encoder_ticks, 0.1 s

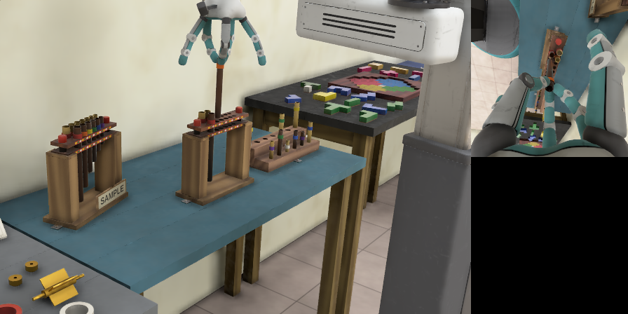R joints -15 29 121 0 30 43, 490 113 947, 0 0 -100, 88 -47 0, 9, tips 0 -12 146, 89 -29 145, 8 10 146, -7 10 146, -89 -29 145. Torso joints 770. Base. Camera -609 1001 1223, 71 -61 -34, -64 -77 5
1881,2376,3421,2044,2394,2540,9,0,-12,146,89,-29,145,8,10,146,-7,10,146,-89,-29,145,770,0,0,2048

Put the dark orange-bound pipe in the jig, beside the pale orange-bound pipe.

1879,2384,3419,2044,2388,2542,0,0,1,138,89,-29,145,1,0,139,-1,1,140,-90,-29,145,770,0,0,2048
